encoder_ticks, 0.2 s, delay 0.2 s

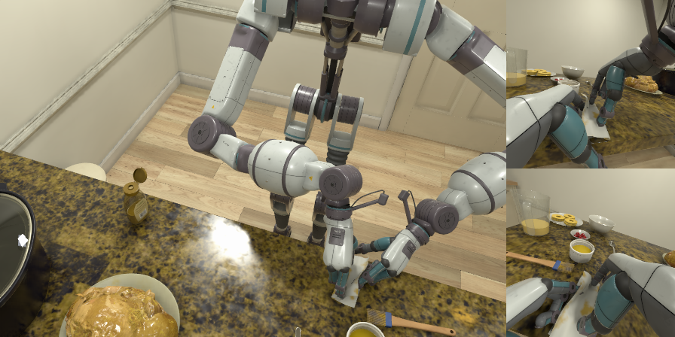R joints 59 12 -65 101 18 -86 78, 644 196 938, -2 26 -96, 100 -6 -3, 49, tips 21 10 153, 21 106 155, 8 54 89. L joints 29 68 -48 115 -163 11 -89, 595 225 910, 21 -69 -69, -97 -6 -23, 81, tips 22 14 152, 22 -121 155, 9 -54 93. Torso joints 541. Camera 1209 113 1871, -65 -20 -73, -33 95 3
2724,2180,1308,3202,2250,1073,2935,49,21,10,153,21,106,155,8,54,89,2383,2819,1502,3354,199,2170,1031,81,22,14,152,22,-121,155,9,-54,93,541

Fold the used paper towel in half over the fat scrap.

2740,2139,1289,3168,2212,1013,2957,47,21,12,153,21,105,155,8,55,87,2397,2822,1485,3351,210,2173,1028,80,22,13,152,20,-118,156,9,-54,93,541
